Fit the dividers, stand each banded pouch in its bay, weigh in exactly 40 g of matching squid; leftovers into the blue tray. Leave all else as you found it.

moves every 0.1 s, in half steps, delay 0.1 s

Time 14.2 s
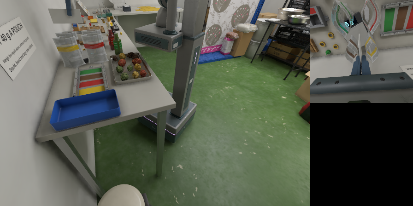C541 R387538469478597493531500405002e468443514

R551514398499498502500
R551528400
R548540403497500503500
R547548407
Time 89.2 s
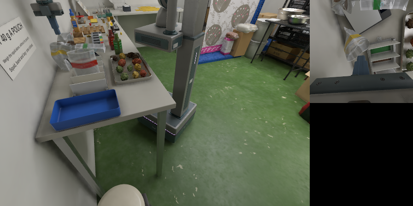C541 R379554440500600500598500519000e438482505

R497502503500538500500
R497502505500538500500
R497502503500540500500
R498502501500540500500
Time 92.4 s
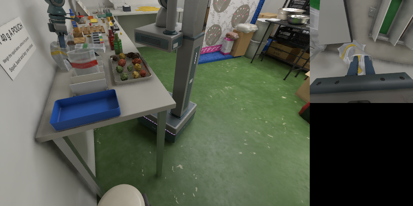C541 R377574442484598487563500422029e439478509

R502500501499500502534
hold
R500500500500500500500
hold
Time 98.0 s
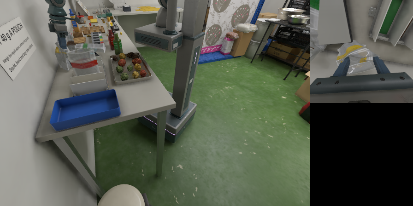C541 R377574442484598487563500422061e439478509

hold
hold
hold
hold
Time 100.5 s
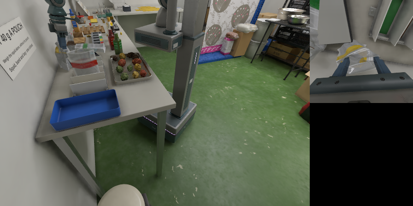C541 R377574442483598487563500423063e439478509

hold
hold
hold
hold
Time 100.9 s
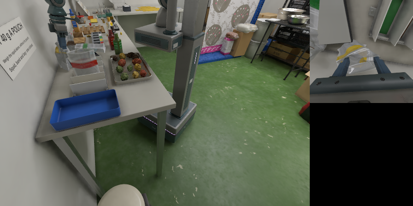C541 R377574442483598487563500423063e439478509

hold
hold
hold
hold
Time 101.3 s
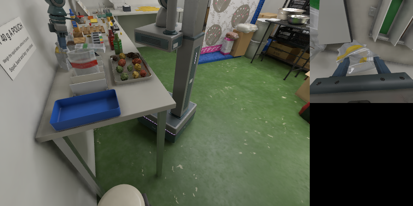C541 R377574442483598487563500423063e439478509

hold
hold
hold
hold
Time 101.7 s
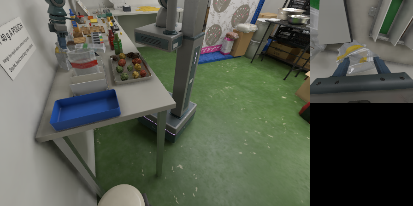C541 R377574442483598487563500423063e439478509

hold
hold
hold
hold
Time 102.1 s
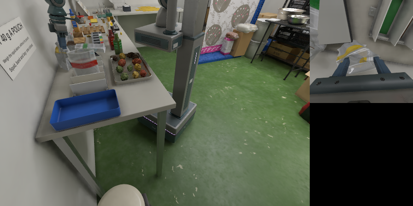C541 R377574442483598487563500423063e439478509

hold
hold
hold
hold
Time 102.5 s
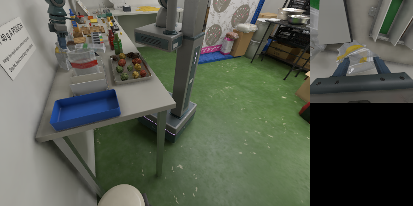C541 R377574442483598487563500423063e439478509

hold
hold
hold
hold
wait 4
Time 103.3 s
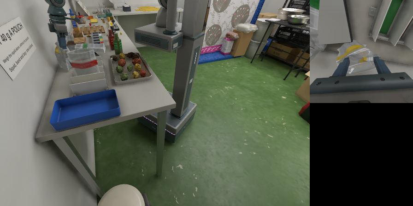C541 R377574442483598487563500423063e439478509

hold
hold
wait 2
R497494503
R492486506498498501500
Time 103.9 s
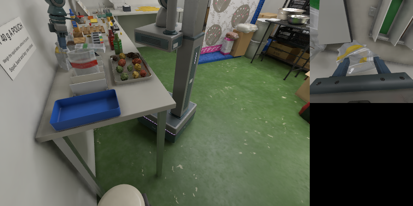C541 R377574442483598487563500423063e439478509

R485480509497496503500
R485478509497494503500e497498518
R483476508e495502517
R483476508498496501500
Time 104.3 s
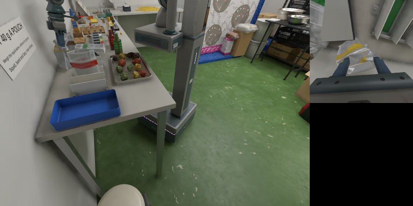C541 R374571443482597485565500424063e439477511

R483474508497496503500
R485474509499494504500
R488478505499496504500
hold
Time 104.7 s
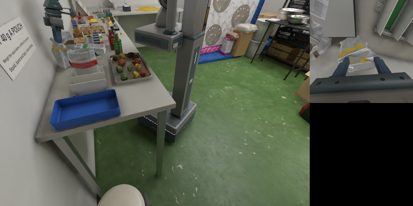C541 R371567444482597483568499426065e438477514

R499494502
R502494501
hold
hold
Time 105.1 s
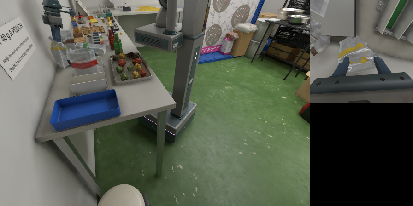C541 R370566445481597482568499427064e438477515

hold
hold
hold
hold
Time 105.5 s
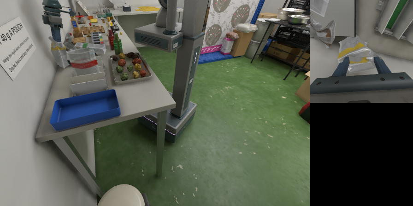C541 R370566445481597482568499427064e438477514

hold
hold
hold
hold
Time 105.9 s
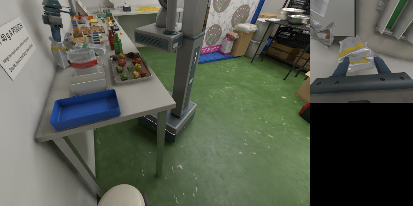C541 R370566445481597482568499427064e438477514

hold
hold
hold
hold
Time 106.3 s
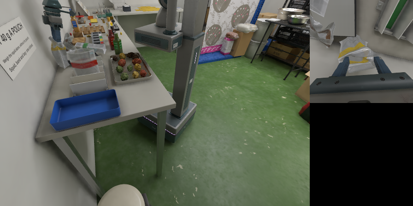C541 R370566445481597482568499427065e438477514

hold
hold
hold
hold
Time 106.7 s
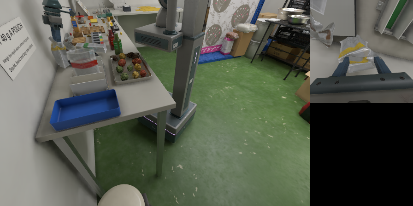C541 R370566445481597482568499427065e438477515

hold
hold
hold
hold
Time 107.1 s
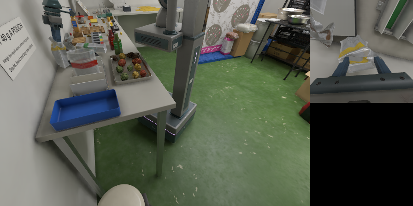C541 R370566445481597482568499427065e438477515

hold
hold
hold
hold
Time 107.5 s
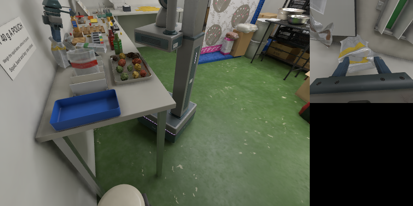C541 R370566445481597482568499427065e438477515

hold
hold
hold
hold
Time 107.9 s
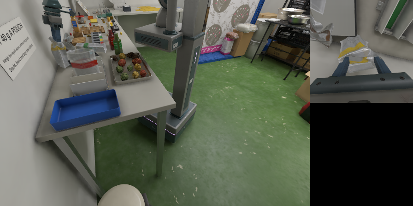C541 R370566445481597482568499427065e438477515

hold
hold
hold
hold
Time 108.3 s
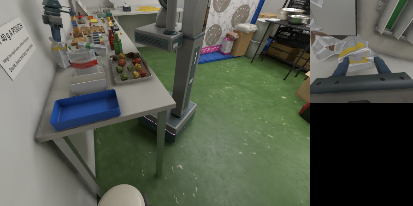C541 R370566445481597482568499427065e438477515

hold
hold
hold
hold
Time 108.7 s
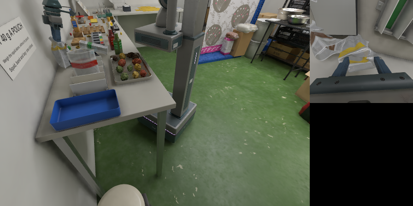C541 R370566445481597482568499427065e438477514

hold
hold
hold
hold
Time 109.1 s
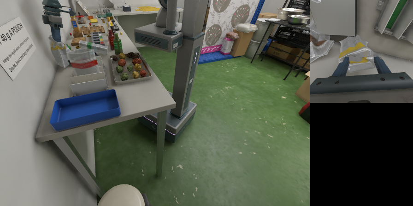C541 R370566445481597482568500427065e438477514

hold
hold
hold
hold
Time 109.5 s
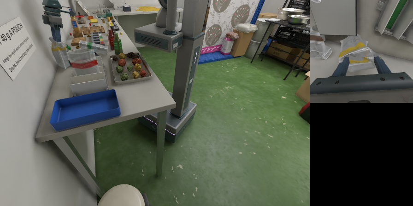C541 R370566445481597482568500427065e438477514

hold
hold
hold
hold
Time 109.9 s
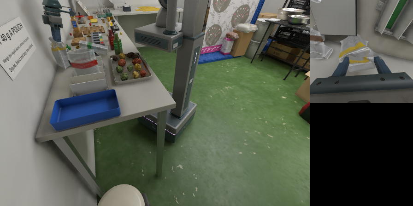C541 R370566445481597482568499427065e438477514

hold
hold
hold
hold
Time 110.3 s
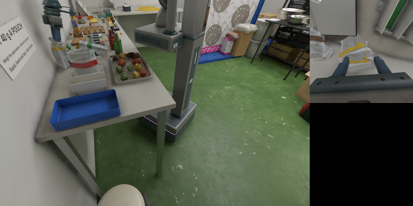C541 R370566445481597482568499427065e438477514

hold
hold
hold
hold
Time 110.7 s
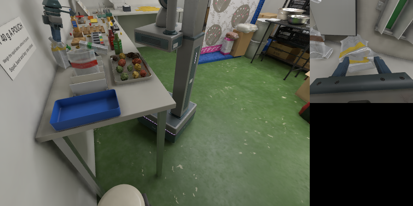C541 R370566445481597482568499427065e438477514

hold
hold
hold
hold
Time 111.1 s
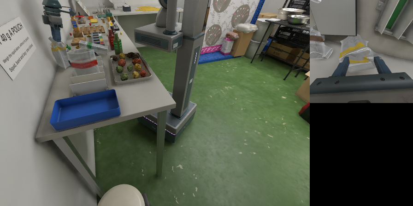C541 R370566445481597482568499427065e438477514

hold
hold
hold
hold
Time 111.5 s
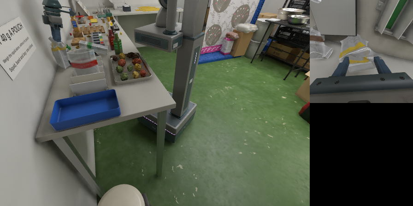C541 R370566445481597482568499427065e438477514

hold
hold
hold
hold
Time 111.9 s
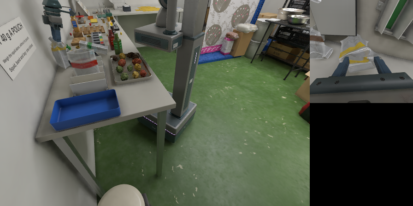C541 R370566445481597482568499427065e438477514

hold
hold
hold
hold
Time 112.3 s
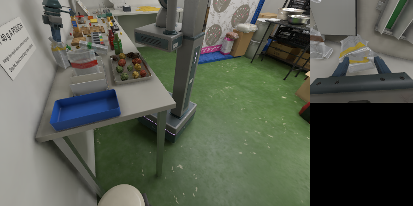C541 R370566445481597482568499427065e438477514

hold
hold
hold
hold
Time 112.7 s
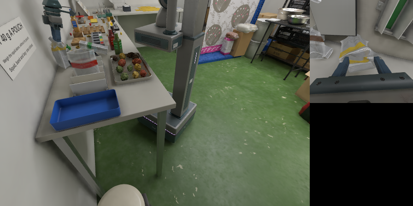C541 R370566445481597482568499427065e438477514

hold
hold
hold
hold
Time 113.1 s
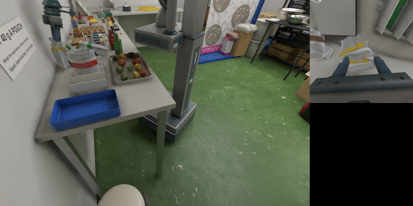C541 R370566445481597482568499427065e438477514

hold
hold
hold
hold
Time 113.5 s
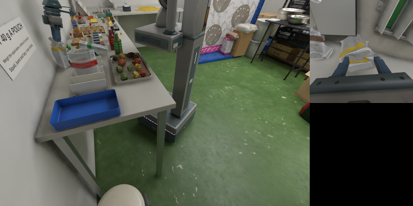C541 R370566445481597482568499427065e438477514

hold
hold
hold
hold
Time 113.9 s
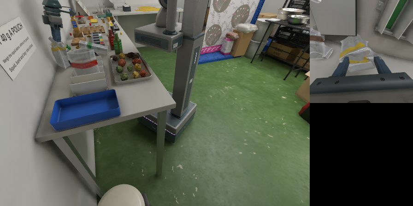C541 R370566445481597482568499427065e438477514

hold
hold
hold
hold
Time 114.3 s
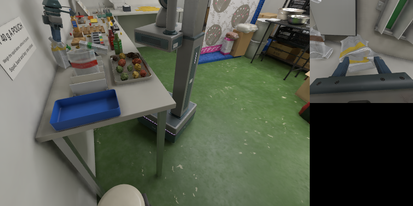C541 R370566445481597482568499427065e438477514

hold
hold
hold
hold
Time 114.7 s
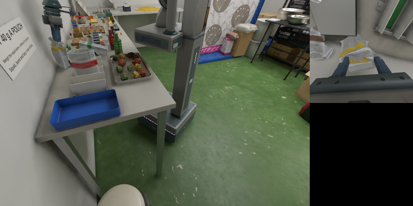C541 R370566445481597482568499427065e438477514

hold
hold
hold
hold
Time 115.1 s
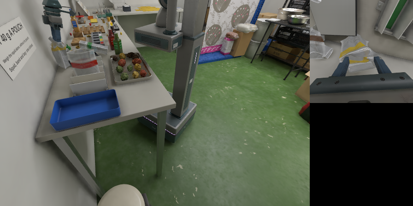C541 R370566445481597482568499427065e438477514

hold
hold
R502504499
R505510495
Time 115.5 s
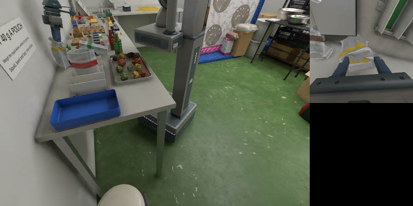C541 R370566445481597482568499427065e438477514

R507512489
R508506484
R511502480
R512500476
